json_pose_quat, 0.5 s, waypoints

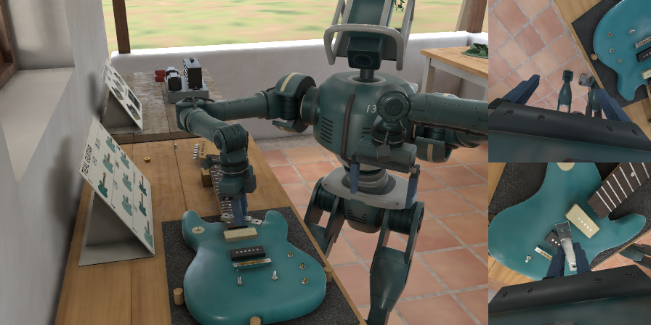R 462 -135 131, -3 10 -99, -98 -20 1, 19. L 378 176 245, 0 0 -100, 0 -100 0, 110. Base. Camera 1293 435 745, -75 -51 -42, -55 83 -2
{"right": {"position": [0.462, -0.135, 0.131], "rotation": [0.029, -0.773, 0.632, 0.041], "gripper": 0.019}, "left": {"position": [0.378, 0.176, 0.245], "rotation": [0.000, 1.000, 0.001, 0.000], "gripper": 0.110}, "base": [0.000, 0.000, 0.000]}

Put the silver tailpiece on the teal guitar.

{"right": {"position": [0.551, -0.035, 0.120], "rotation": [0.027, -0.912, 0.407, 0.048], "gripper": 0.000}}
